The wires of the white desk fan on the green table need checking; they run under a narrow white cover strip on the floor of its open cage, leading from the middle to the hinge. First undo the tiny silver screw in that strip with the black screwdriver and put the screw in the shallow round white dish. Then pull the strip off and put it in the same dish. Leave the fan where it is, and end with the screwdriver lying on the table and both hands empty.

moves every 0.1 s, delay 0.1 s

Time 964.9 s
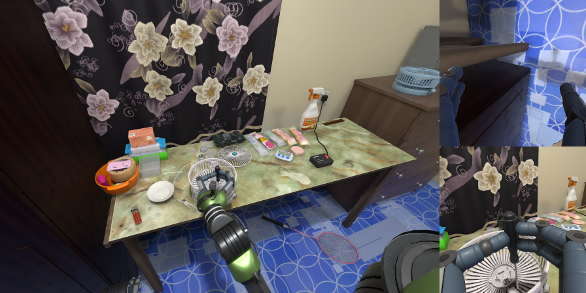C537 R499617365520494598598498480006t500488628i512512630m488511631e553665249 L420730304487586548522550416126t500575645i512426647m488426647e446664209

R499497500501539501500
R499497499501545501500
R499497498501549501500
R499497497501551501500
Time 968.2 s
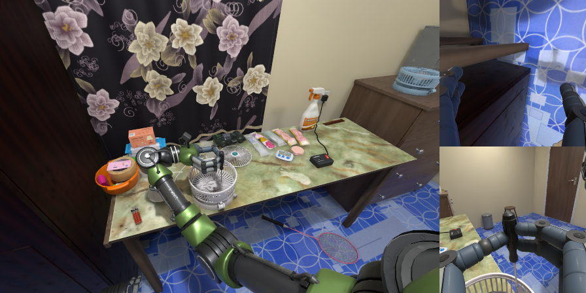C537 R504599365596500471471493405008t500486630i512511630m488511630e500632306 L421729304487586548523550417126t500575645i512426647m488426647e448662209

R553493521494494533500m500493495
R555499521499490534500
R555503520504488535500
R555506519508487535500i500490493m500493496
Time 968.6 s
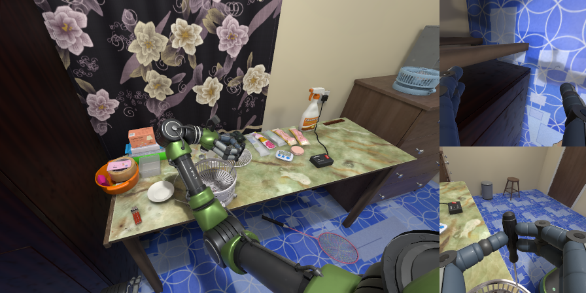C537 R521597372592532476482479404008t500486630i512511630m488511630e505629313 L421729304487586548523550417126t500575645i512426647m488426647e448662209

R555510519511487535500
R554515519513487536500
R552520518513488536500
R548527516511490536500
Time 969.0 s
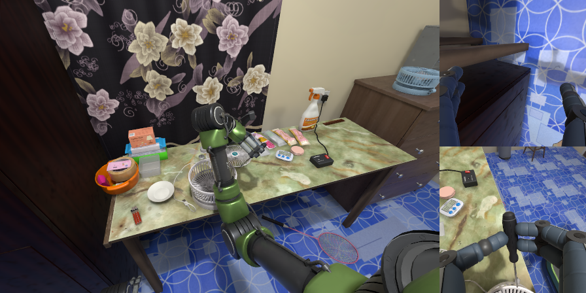C537 R538602379573568494503488401008t500486630i512511630m488511630e517632319 L421729304487586548523550417126t500575645i512426647m488426647e448662209

R543534514508492535500
R534543511502493535500
R526549509497494535500
R518554506491494535500
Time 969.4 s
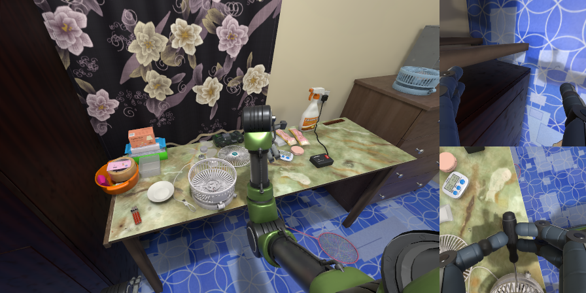C536 R550610386542591506516499401008t500486630i512511630m488511630e536632323 L422725305486586548524550417126t500575645i512426647m488426647e450658210

R514557504489494533500
R510560502493494528500
R507563500499495521500
R504561499502496513500
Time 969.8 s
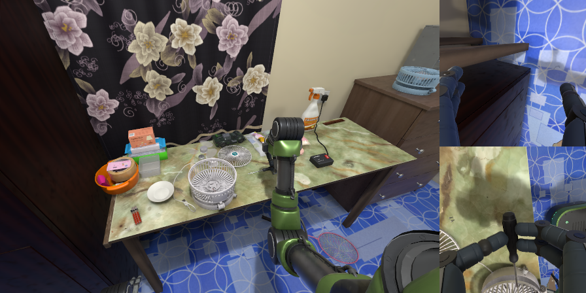C536 R554629388509600498523496403008t500486630i512511630m488511630e551638318 L422725305486587548524550417126t500575645i512426647m488426647e450658210

R502555498
R500542499t500509495i500491494
R500530499
R500521499
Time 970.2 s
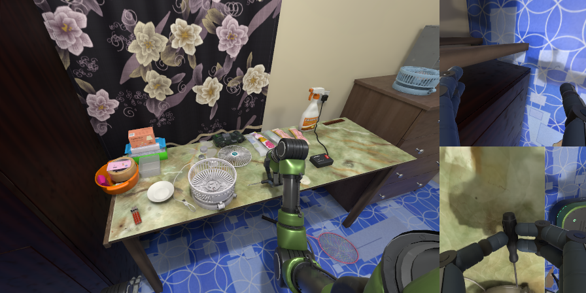C536 R555646388500600500526500403008t500486630i512511630m488511630e555646307 L422725305486586548524550417126t500575645i512426647m488426647e450658210

R500516499
R500512499
R500509499
R500505500
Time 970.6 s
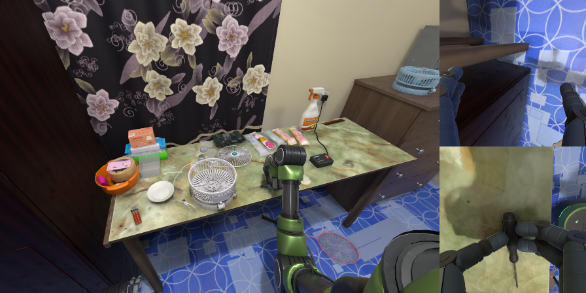C536 R555652388500600500526500403008t500486630i512512630m488511630e554648303 L422725305486586548524550417126t500575645i512426647m488426647e450658210

R499503499
hold
hold
R500500499
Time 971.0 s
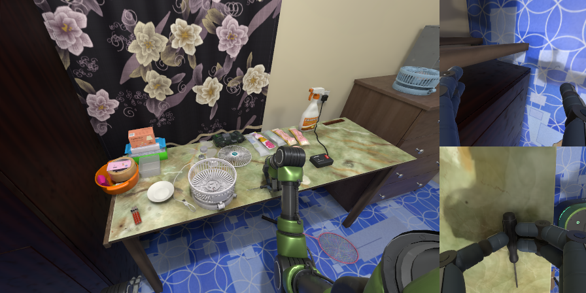C536 R555653388500600500526500403008t500486629i512512630m488511630e554649302 L422725305486586548524550417126t500575645i512426647m488426647e450658211

hold
hold
Rt500504498i500495497m500497498
Rt500500501i500499500m500499500
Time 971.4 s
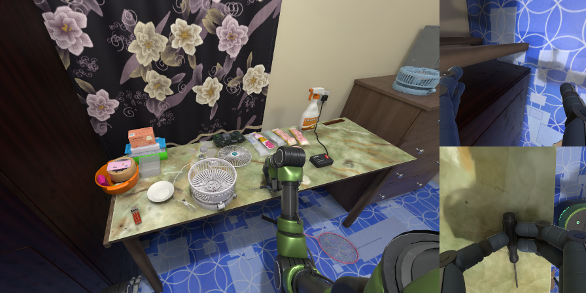C536 R555653388500600500526500403008t500487629i512512630m488511630e554649302 L422725305486586548524550417126t500575645i512426647m488426647e450658211

Rt500498500i500501500m500501500
Rt500497500i500503500m500503500
Rt500496500i500504500m500504500
Rt500492500i500508500m500509500
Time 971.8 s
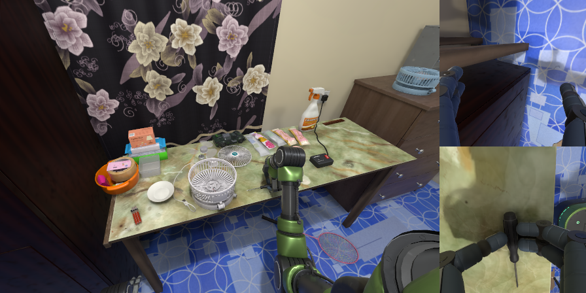C536 R555653388500600500526500403012t500484629i512513630m488513631e554649302 L422725305486586548524550417126t500575645i512426647m488426647e450658211

Rt500493500
Ri500505500
hold
hold
